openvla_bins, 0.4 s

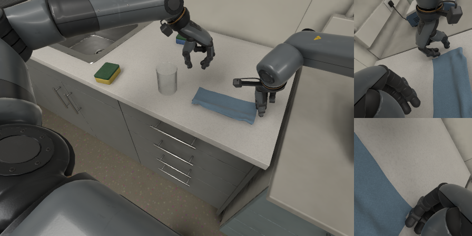R 283 -31 619, 19 79 59, 30 -61 73, 22, tips 17 27 124, 25 65 124, 6 66 125, -13 40 67. L 65 -177 600, -1 61 79, -99 8 -8, 28, tips 17 -24 123, 26 -69 125, 6 -69 124, -13 -40 66. Camera 489, 0 -62 -79

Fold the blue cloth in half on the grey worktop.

127 117 125 147 131 142 88 128 125 128 128 131 128 128 132 128 128 128 128 128 128 128 128 128 128 74 128 128 128 128 128 128 128 128 128 128 128 128
